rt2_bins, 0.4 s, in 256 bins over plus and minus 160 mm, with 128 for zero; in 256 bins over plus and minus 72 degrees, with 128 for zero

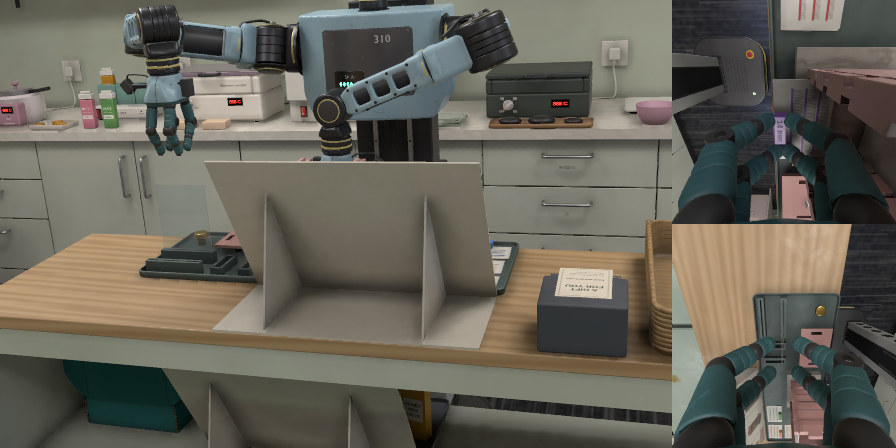R 492 -277 234, 0 0 -100, -100 -1 0, 16, tips 19 -16 131, 19 16 131, -19 16 131, -19 -17 131. L 353 -9 55, -1 -2 -100, 100 -1 -1, 6, tips 19 7 130, 19 -15 131, -19 -6 130, -19 4 130. Base. Camera 1896 513 555, -90 -31 -30, -30 95 -7

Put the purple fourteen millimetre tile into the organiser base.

0 128 128 128 128 128 128 218 128 128 128 128 128 128 128 128 128 128 128 128 134 128 128 128 128 129 255 128 128 128 128 128 128 128 128 128 128 128 128 128 128 128
